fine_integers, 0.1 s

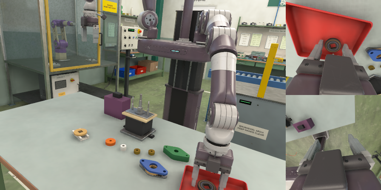R 325 -382 370, 0 -1 -100, 0 -100 1, 94. L 508 437 19, 0 0 -100, 32 -95 0, 65. Base. Camera 1004 556 438, -75 -59 -31, -63 77 7
32482,-38250,36962,31321,-1,-20,9400,50775,43718,1870,30979,5128,74,6513,0,0,0

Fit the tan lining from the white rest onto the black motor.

32474,-38242,36970,31332,0,-17,9400,50774,43779,3851,30996,5137,96,6513,13,10,1
